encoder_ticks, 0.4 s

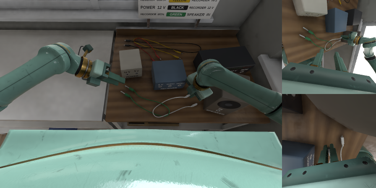R joints 31 46 -57 110 75 -104 149, 371 -244 826, 6 -4 -100, -90 -44 -4, 8. L joints 33 49 -49 121 99 -69 58, 360 90 967, 3 -72 -69, -19 -68 71, 35. Torso joints 395. Base. Head 0 66. Camera 107 0 1409, 41 0 -91, 1 -100 0
2402,2574,1400,3301,2900,869,3746,8,2420,2608,1490,3428,3173,1260,2713,35,395,0,0,2048,2053,2795

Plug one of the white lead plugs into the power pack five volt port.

2413,2544,1413,3372,2908,926,3640,0,2420,2608,1490,3428,3173,1260,2713,35,395,0,0,2048,2053,2795
